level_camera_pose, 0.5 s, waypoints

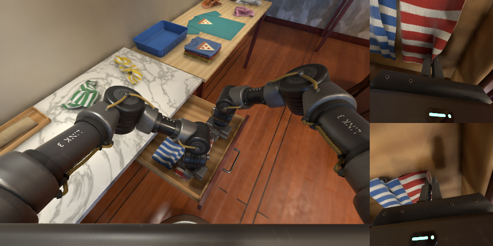R 146 731 429, -5 100 3, 84 5 -54, 4. L 26 730 247, -4 100 3, 84 5 -54, 5. Base. Head 0 54. Camera 1463, 0 81 58, 100 0 0
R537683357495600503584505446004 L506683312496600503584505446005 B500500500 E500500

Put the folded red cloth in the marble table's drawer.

R538683357497600503584504445019 L508682311496600502584505446018 E501500
